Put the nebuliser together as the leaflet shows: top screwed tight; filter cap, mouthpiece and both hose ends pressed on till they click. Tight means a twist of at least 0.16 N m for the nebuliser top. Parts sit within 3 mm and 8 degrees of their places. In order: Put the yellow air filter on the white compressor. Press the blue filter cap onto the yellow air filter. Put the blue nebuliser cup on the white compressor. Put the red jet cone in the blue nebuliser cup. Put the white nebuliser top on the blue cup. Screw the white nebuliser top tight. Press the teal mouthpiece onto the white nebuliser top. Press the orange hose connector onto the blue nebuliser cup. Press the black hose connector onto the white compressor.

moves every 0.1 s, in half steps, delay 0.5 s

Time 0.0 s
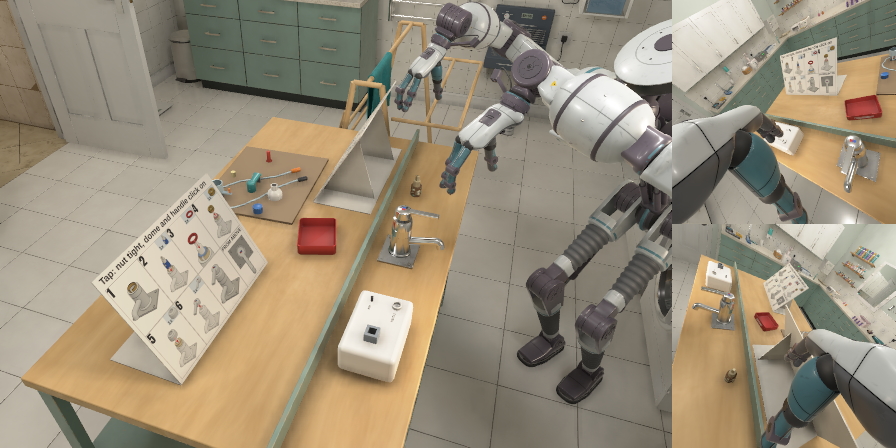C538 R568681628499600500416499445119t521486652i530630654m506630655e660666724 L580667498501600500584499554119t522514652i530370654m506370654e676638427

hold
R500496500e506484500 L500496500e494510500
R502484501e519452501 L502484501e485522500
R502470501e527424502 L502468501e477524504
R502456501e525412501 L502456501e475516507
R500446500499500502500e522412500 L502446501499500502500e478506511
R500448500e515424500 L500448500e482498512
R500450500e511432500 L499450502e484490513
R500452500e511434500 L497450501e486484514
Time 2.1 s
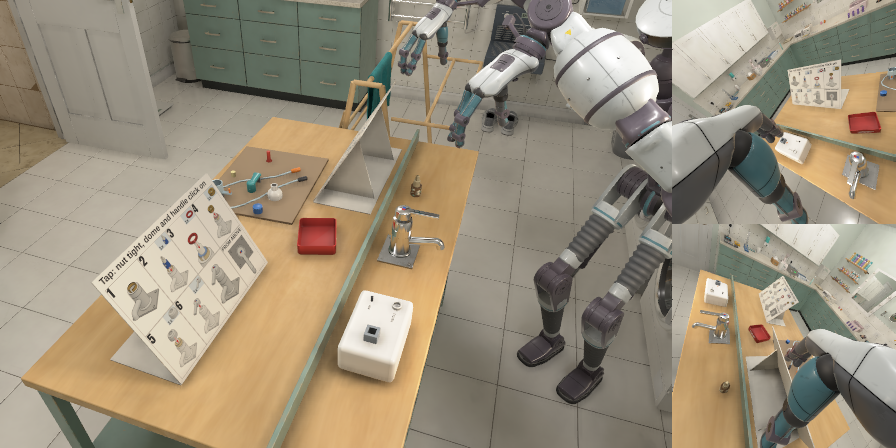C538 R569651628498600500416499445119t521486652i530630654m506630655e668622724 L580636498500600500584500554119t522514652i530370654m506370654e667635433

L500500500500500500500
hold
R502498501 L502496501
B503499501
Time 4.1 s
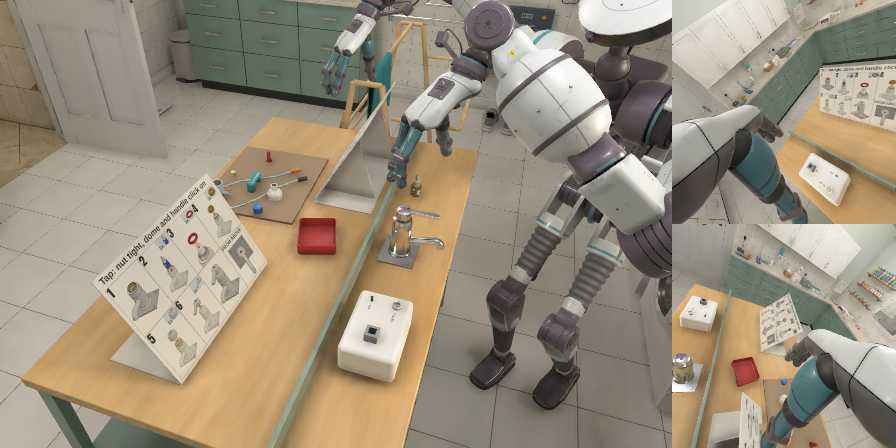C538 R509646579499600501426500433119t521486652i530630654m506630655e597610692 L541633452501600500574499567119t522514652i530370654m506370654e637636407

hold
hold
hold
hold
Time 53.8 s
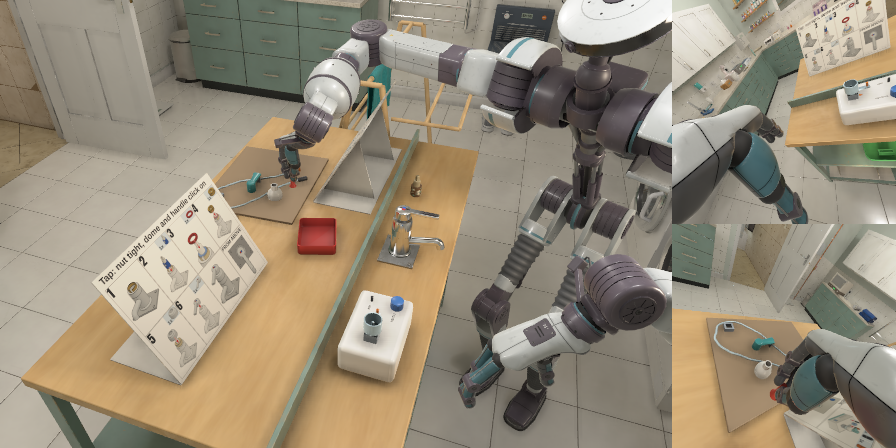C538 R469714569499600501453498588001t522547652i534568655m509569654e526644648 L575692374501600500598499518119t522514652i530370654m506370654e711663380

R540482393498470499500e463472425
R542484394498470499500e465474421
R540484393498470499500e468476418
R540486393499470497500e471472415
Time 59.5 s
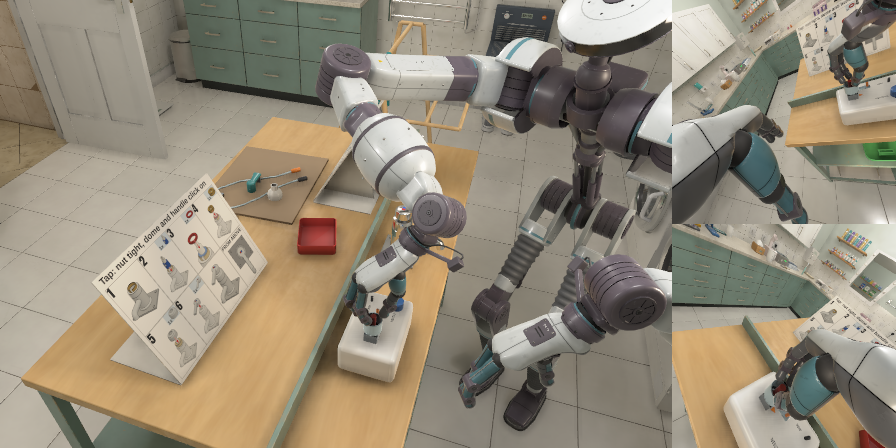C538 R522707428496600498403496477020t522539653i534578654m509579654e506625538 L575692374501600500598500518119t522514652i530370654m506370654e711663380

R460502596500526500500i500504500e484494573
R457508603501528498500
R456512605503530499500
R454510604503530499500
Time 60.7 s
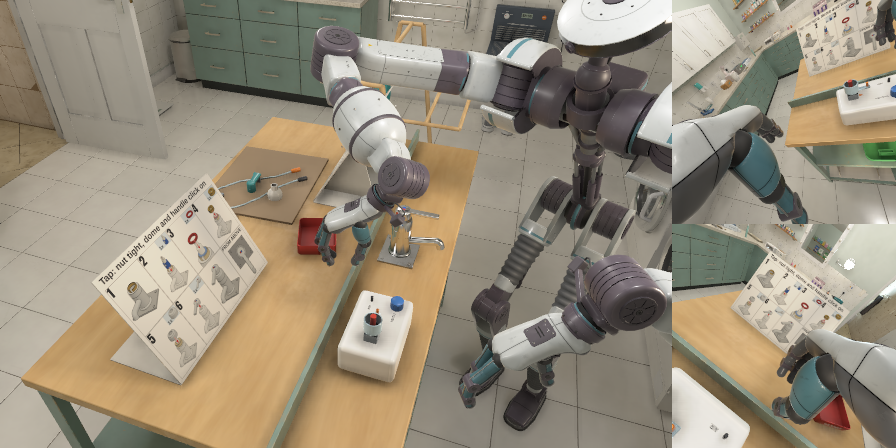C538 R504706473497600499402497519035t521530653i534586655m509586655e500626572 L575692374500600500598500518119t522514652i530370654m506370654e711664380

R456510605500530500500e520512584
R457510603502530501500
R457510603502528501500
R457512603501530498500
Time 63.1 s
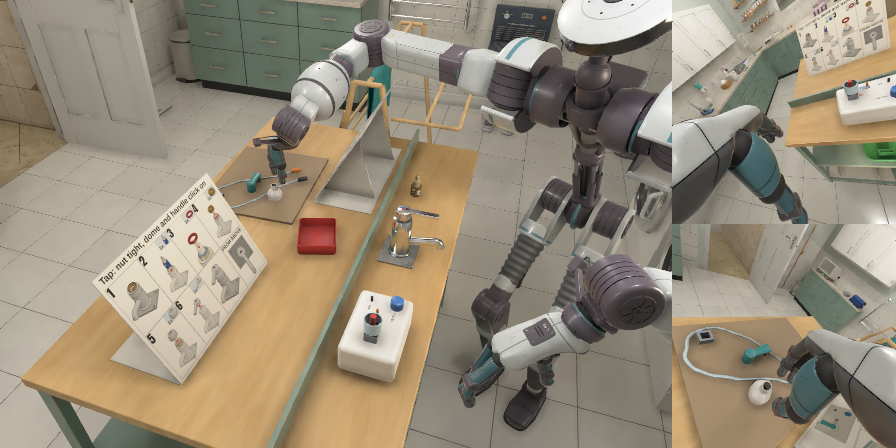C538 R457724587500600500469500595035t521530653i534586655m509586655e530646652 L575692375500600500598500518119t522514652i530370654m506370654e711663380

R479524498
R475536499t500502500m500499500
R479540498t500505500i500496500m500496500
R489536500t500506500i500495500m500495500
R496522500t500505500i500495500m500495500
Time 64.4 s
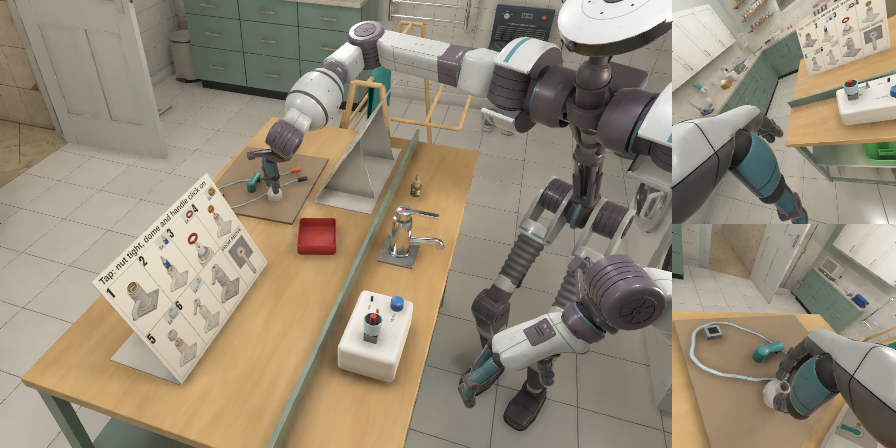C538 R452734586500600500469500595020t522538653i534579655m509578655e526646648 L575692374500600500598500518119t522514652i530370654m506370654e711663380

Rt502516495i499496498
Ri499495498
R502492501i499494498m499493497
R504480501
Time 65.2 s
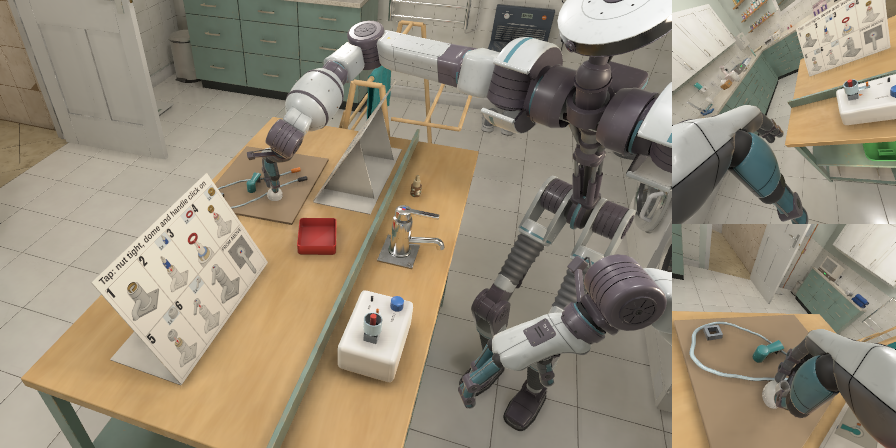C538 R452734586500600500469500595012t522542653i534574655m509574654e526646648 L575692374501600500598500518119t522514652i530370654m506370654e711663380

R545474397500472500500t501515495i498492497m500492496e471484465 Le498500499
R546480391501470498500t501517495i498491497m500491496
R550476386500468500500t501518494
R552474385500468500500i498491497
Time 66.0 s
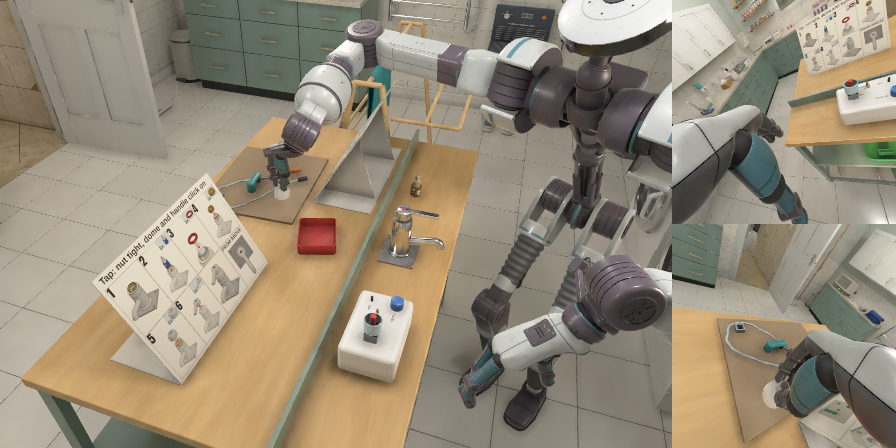C538 R461720566499600500451500587011t522542653i534574654m509574654e523643644 L575692374501600500598499518119t522514652i530370654m506370654e711663380

R547478394500470500500i499494498m500494498e466472428
R547478394498470499500e469476427
R547476394498470499500e470476424
R547478394498470499500e474476421
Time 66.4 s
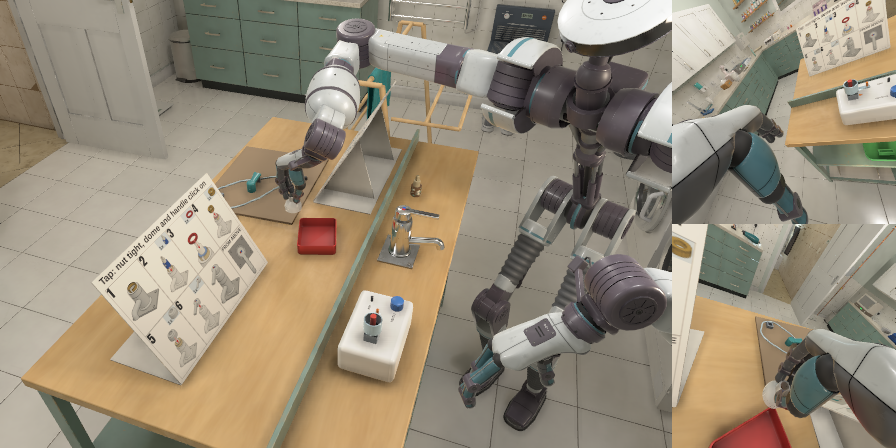C538 R471714543498600500433499574011t522542653i533574654m509574654e516639632 L575692374501600500598499518119t522514652i530370654m506370654e711663380

R549478394498470499500m499493497e477476418
R548480396498472499500i499493498e480478415
R547478394498470499500e484478412
R547478394500470500500t500512497e486476411
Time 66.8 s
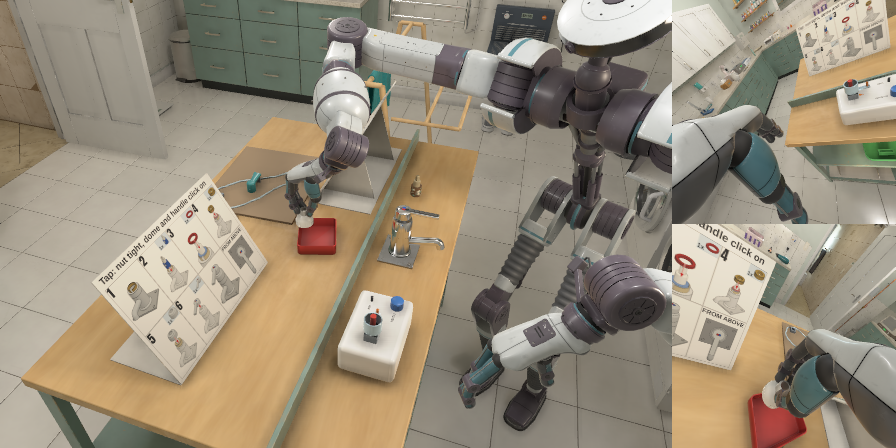C538 R481710521498600500419498558011t522542653i534574654m509574655e508634618 L575692374501600500598499518119t522514652i530370654m506370654e711663380

R547478394500470500500t501514496m500492497e490474412
R547480394498470499500t501516495i498492497m500492496
R547478394498470499500t501515496i498493498m500493497
R546476396498470499500t501517495i498492497m499492496
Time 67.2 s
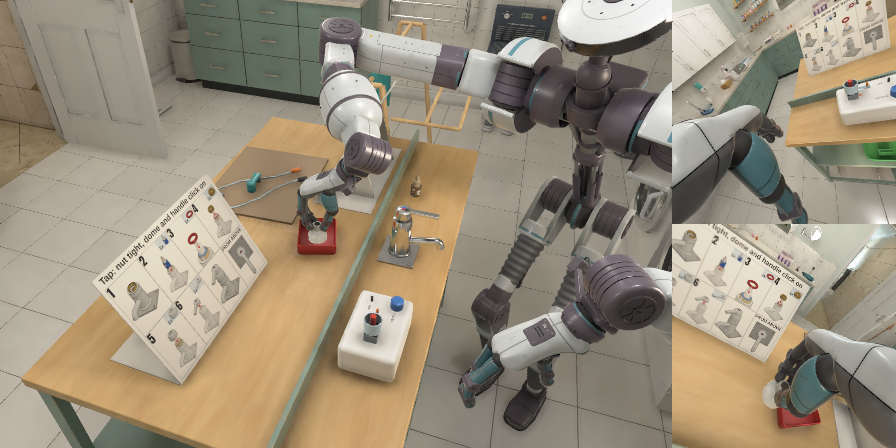C538 R491706500498600500408498540011t522542653i534574654m509574655e503629600 L575692374501600500598499518119t522514652i530370654m506370654e711663380

R546478396498470499500t501519494i498491497m499491496e504482413
R547478394497470501500e507478417 Le500502500
R547476392497470501500e510482416
R549482394498470499500e513486419
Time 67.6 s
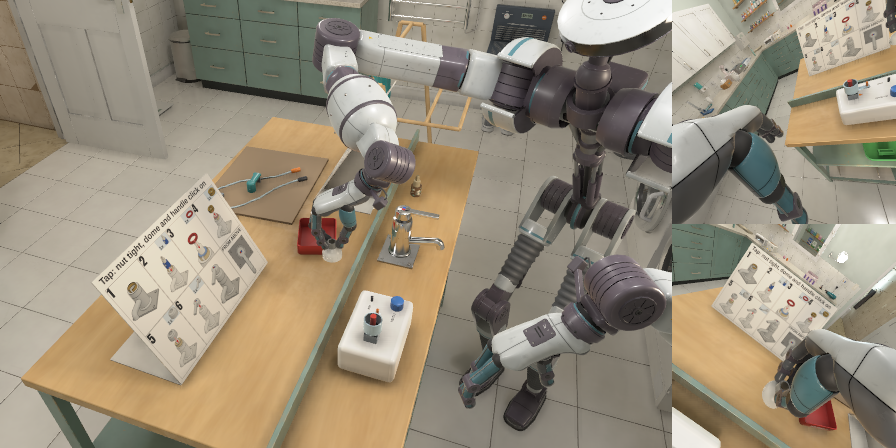C538 R500701478498600500402498520011t522542653i534573654m509574654e501624582 L575692374501600500598499518119t522514652i530370654m506370654e711663380

R543484399497474501500
R540508410498476499500
R530516430498484499500
R517524457
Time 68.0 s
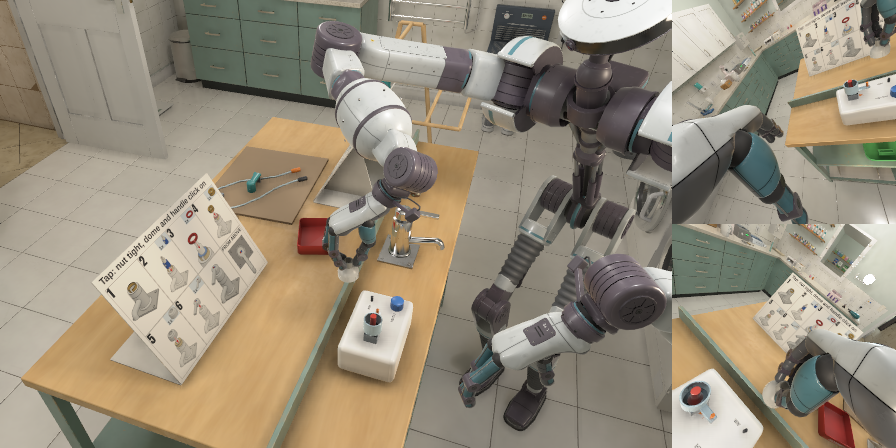C538 R510696456498600499400498499011t522543653i534573654m508573654e502619564 L575691374500600500598500518119t522514652i530370654m506370654e711663380

R507520481497498501500
Rt501516495i498492497m500492497
R500502500t500512496i499494498m500494498
R499500502498500499500
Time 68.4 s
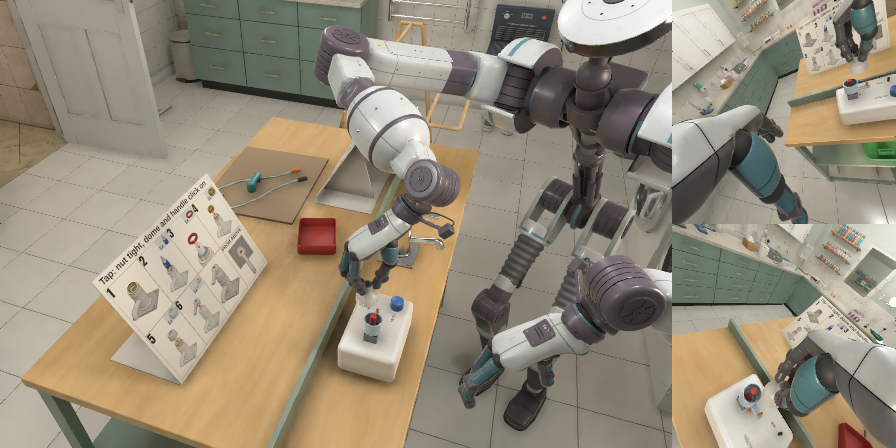C538 R519694435498600499402498479011t522543653i534573654m508573654e505618547 L575692374501600500598499518119t522514652i530370654m506370654e711663380

R500502500
R500504500500500500500m500493497
R499508497502500501500
R500510496504500501500
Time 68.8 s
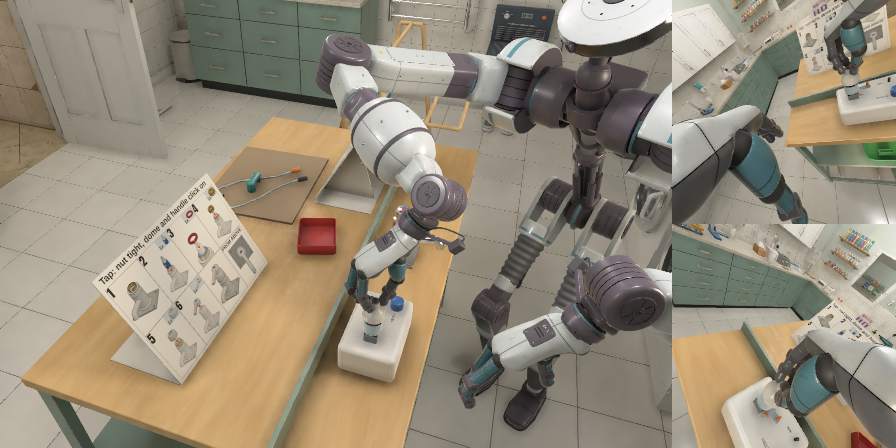C538 R522698429498600499403498476011t522543653i534573654m508573654e506620541 L575692374501600500598499518119t522514652i530370654m506370654e711663380

R501512496
R501512498
R500512500
R500500500t501514496i498493498
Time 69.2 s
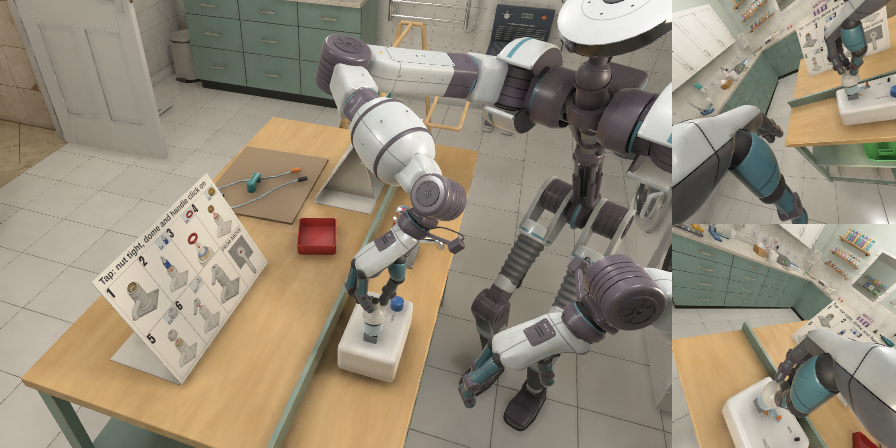C538 R522698429498600498403498476011t521542653i534574654m509574655e506620541 L575692374500600500598500518119t522514652i530370654m506370654e711663380

Rt501516495m500493497
R497500501
Ri499492497
hold
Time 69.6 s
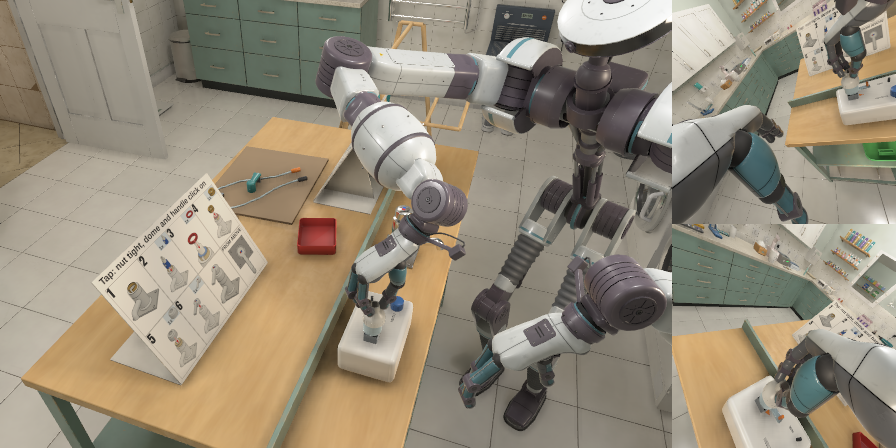C538 R522700428497600500403497476011t521542653i534573654m509574654e506621539 L575692374501600500598500518119t522514652i530370654m506370654e711663380

hold
R500500500
R500494500501500503500t501513496i498494498m499494497
R500490500
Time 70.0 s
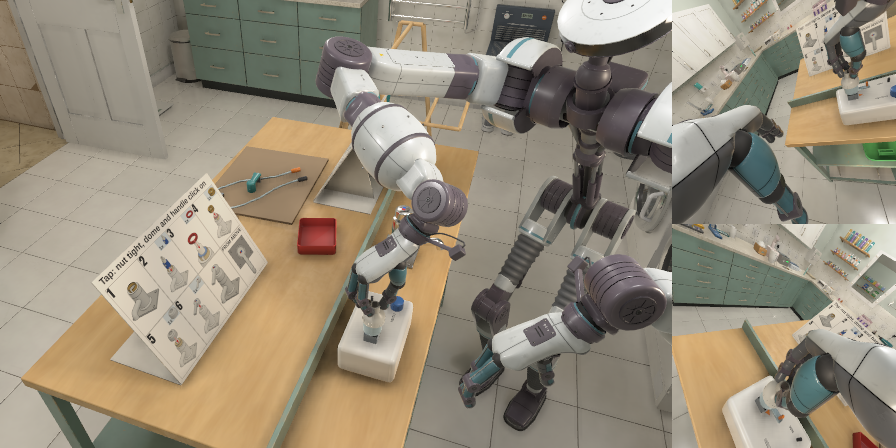C538 R522700428497600500403497476011t521542653i534574654m509574654e506621539 L575692374501600500598500518119t522514652i530370654m506370654e711663380

R501490498502500501500
Rm500494498
hold
hold
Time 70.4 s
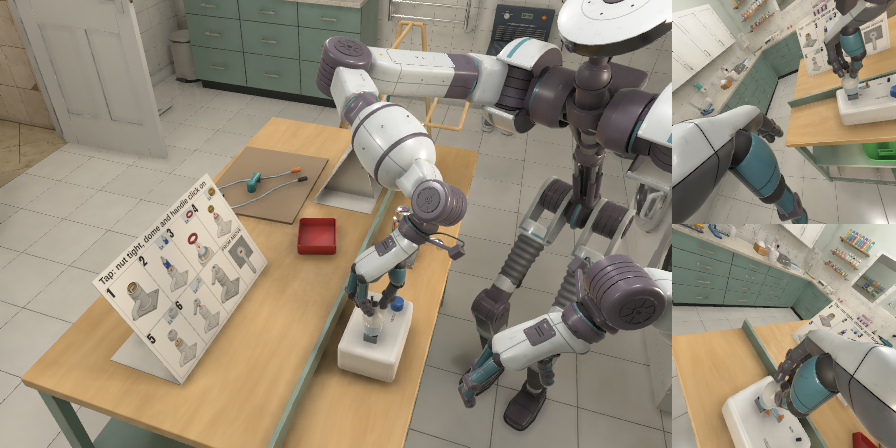C538 R522700428497600500403497476011t521542653i534573654m509574654e506621540 L575692374500600500598500518119t522514652i530370654m506370654e711663380

R499502502
R499506502498500499500
R497510501
R498512499498500499500
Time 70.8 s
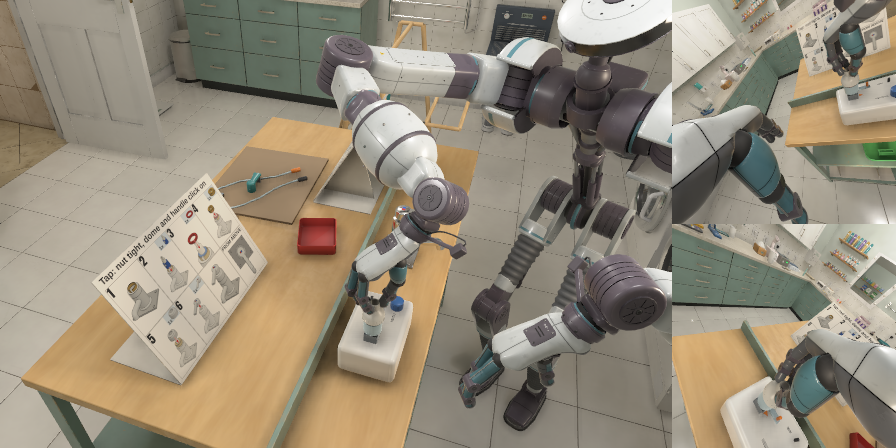C538 R522699428497600501403497476011t521542653i534573654m508574654e506620539 L575692374500600500598500518119t522514652i530370654m506370654e711663380

R500512500
R500512500
R500510500
R500506500
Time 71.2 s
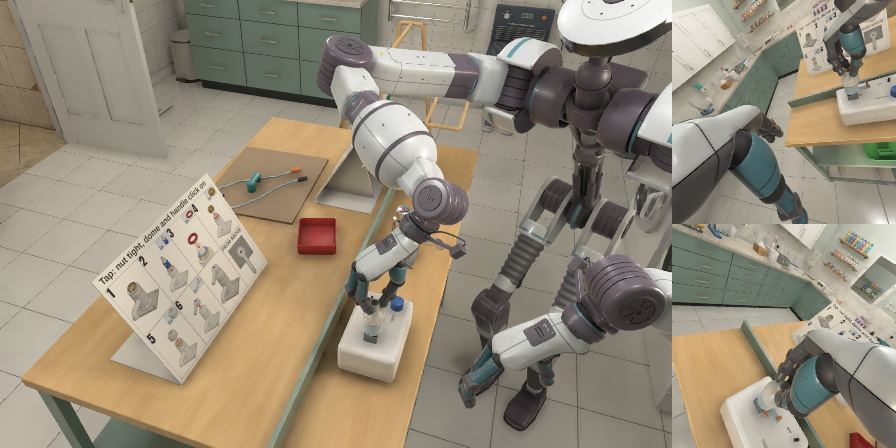C538 R522699429497600500403497476011t521542653i534573654m509574654e506620539 L575692374500600500598500518119t522514652i530370654m506370654e711663380

R500500500t502516495i499492497m500492496
hold
hold
Ri498493498m499493497
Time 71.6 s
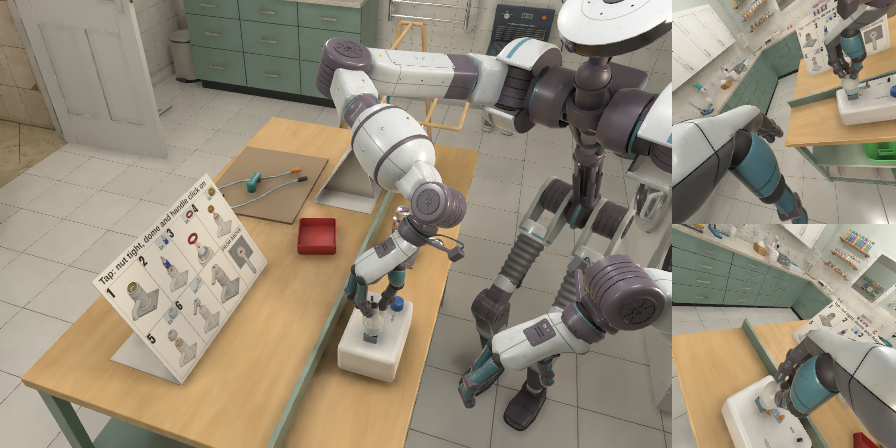C538 R522702429497600499403497476011t521542653i534573654m509574654e506622539 L575692374501600500598500518119t522514652i530370654m506370654e711663380

hold
hold
Rt501512497i499493498m500494498
R500500500500506500500
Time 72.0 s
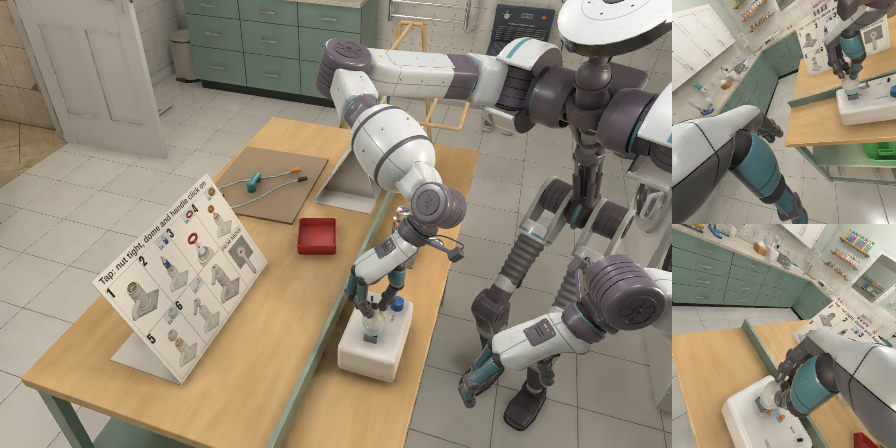C538 R522702428497600499403497476011t522542653i534573654m509573654e506622539 L575692374501600500598500518119t522514652i530370654m506370654e711663380

R500500500500540500500
R499502497500582500500t501513496e526508420
R500504494502606501500t501514496m500493497e549470388
R500504494504614500500t502516495i498493498m500492497e571426382 Le502500501
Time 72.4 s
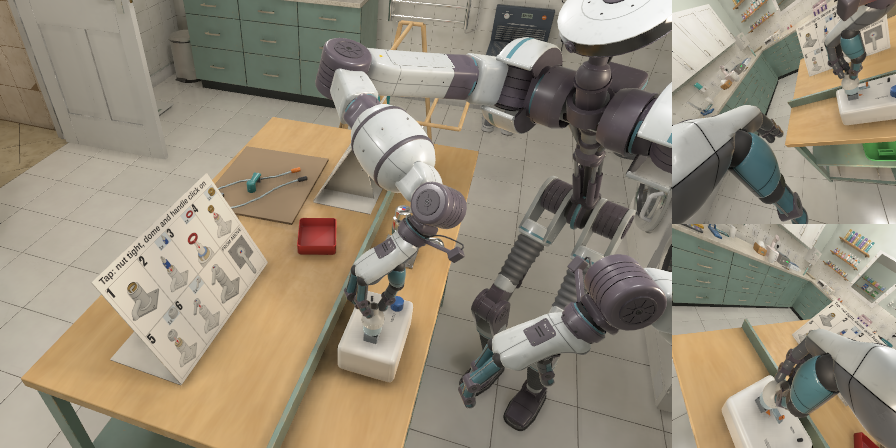C538 R522702428497600499403497476011t522542653i534574654m508573654e506622539 L575692374500600500598500518119t522514652i530370654m506370654e711663380

R500500496504614501500t503518494i498492497m499491496e577422389
R498502499504616501500t504519494i498491497e572450402
R496500499504614501500e549492425
R494500498504614500500
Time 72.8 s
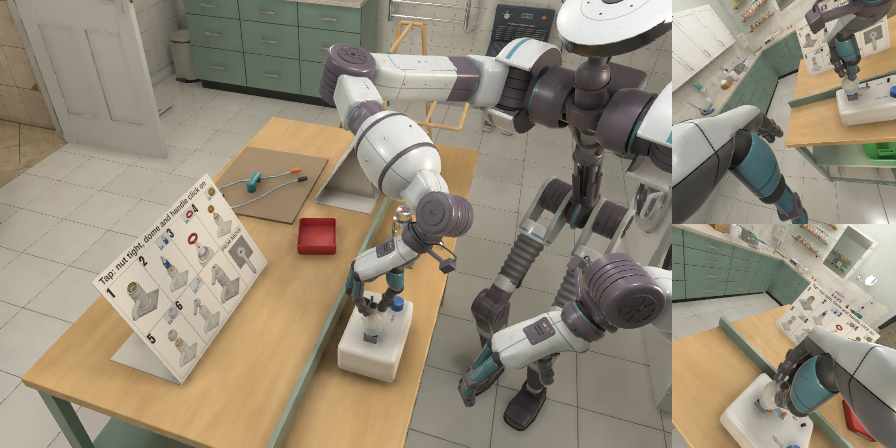C538 R521702429498600499401498513011t521542653i534573654m509574654e508623532 L575692375501600500598499518119t522514652i530370654m506370654e711664380

R494500498503614499500e508546469
R496502500503614499500
R497502501502614501500e489540500
R497500501503614499500
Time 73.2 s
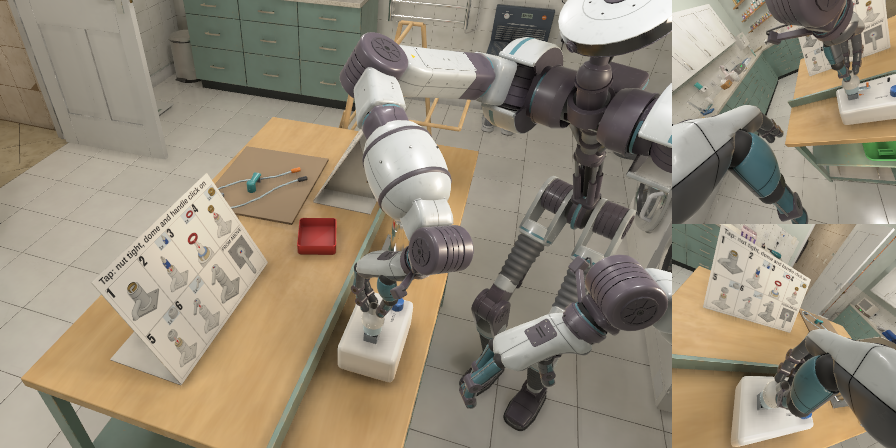C538 R522702428498600501440498580010t520543653i534573654m508574654e521610511 L575692374500600500598500518119t522514652i530370654m506370654e711663380

R497500501501614498500
R497500503499614497500e458516556
R497500503498614499500
R499500504499614497500
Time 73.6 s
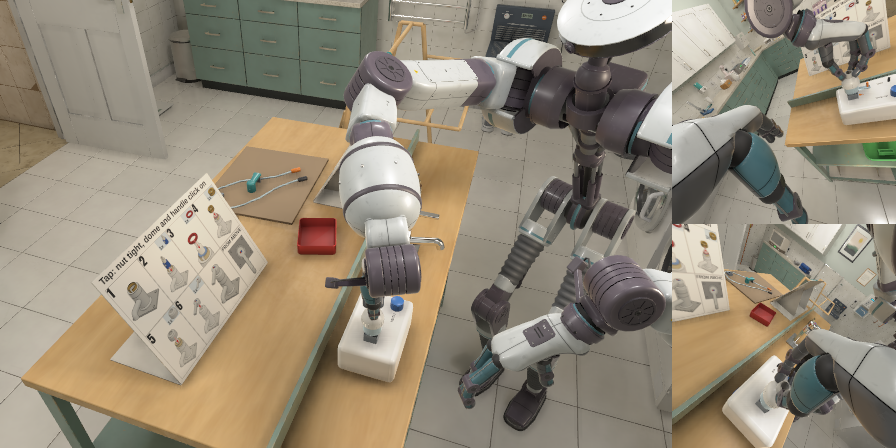C538 R521702428500600503516498599010t520543653i534573654m508574654e524617504 L575692374501600500598499518119t522514652i530370654m506370654e711664380

R500500504499614497500
R499500504499616497500t505518494
R501500503496616499500
R501500503496614499500
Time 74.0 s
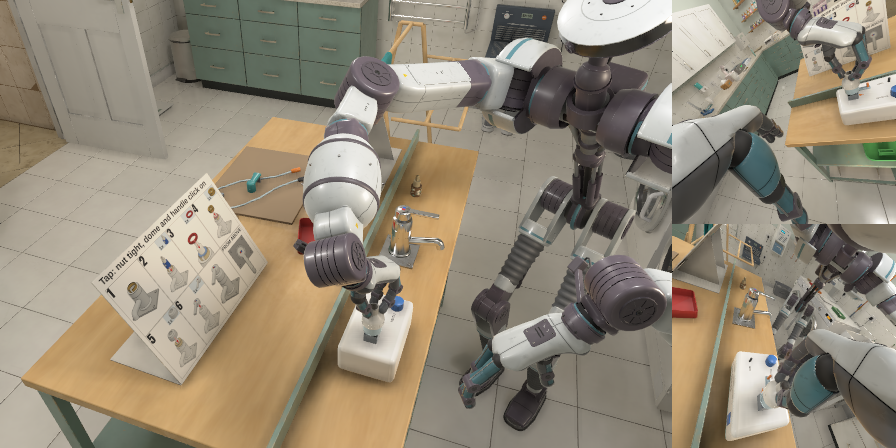C538 R521702428501600502582498558010t520543653i534573654m508574654e518622511 L575692374500600500598500518119t522514652i530370654m506370654e711664380

R503500503496614499500
R503500503496612499500
R504500501496592499500
R504500501496568500500
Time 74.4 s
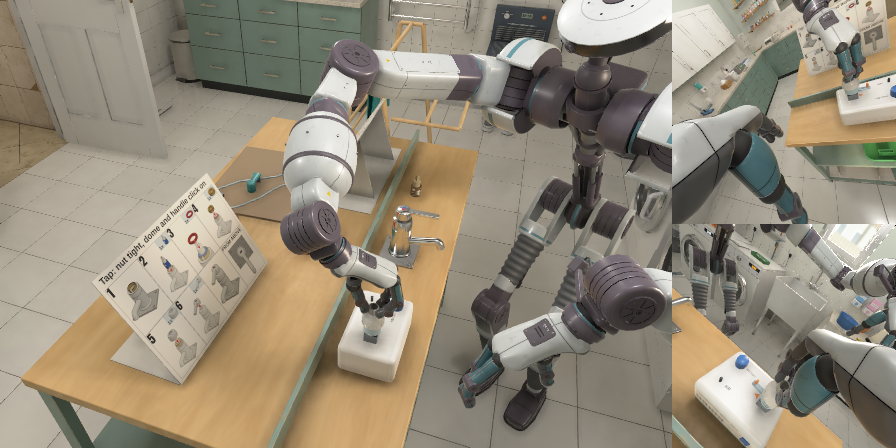C538 R520702428501600501598499481010t521543653i534573654m508573654e509620531 L575692374500600500598500518119t522514652i530370654m506370654e711664380

R503500499497554501500
R500500500497550501500
R500500500499542502500e545422475
R501500503499524502500
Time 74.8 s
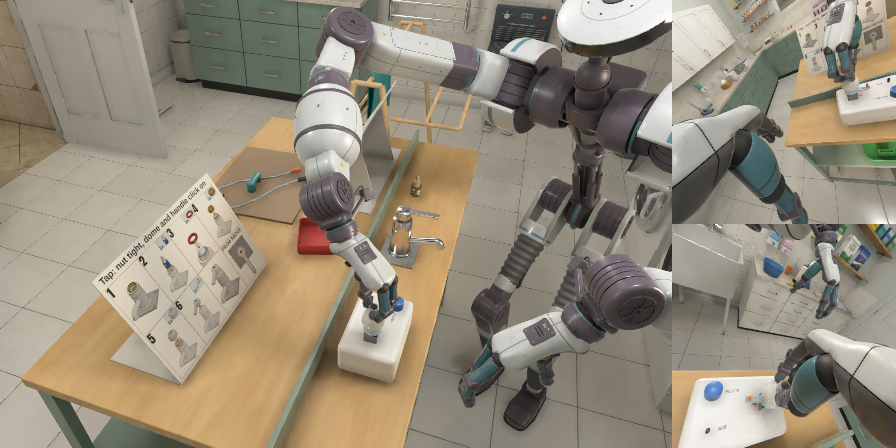C538 R521702429502600499556499417010t521543653i534573654m508573654e506609551 L575692375500600500598500518119t522514652i530370654m506370654e711664380

Rt505518494i497490496
Rt505517495m500492497
Rt504512496i498493497m500494498
hold
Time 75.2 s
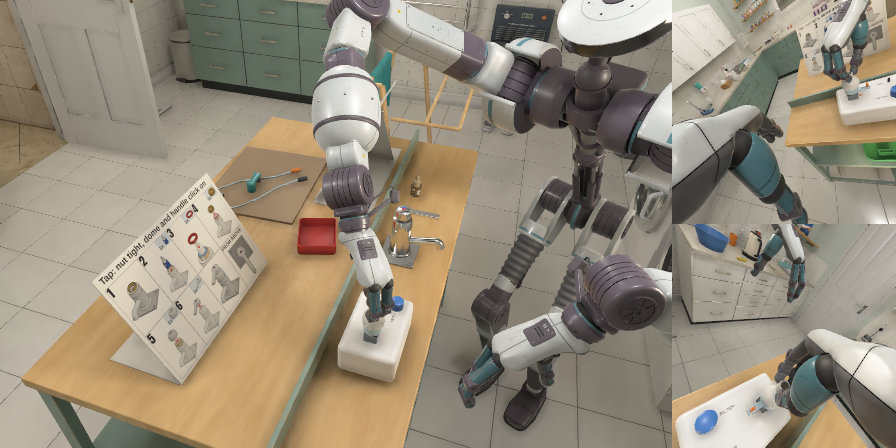C538 R521702429501600498522497402010t521543653i534573654m508573654e514591551 L575692374501600500598499518119t522514652i530370654m506370654e711664380

Rt503510497i499494498m500495498
R501500498500498500500t501504499i499497499m500498499
Rt500501500i500501500m500501500
R500500500500496500500t500499500
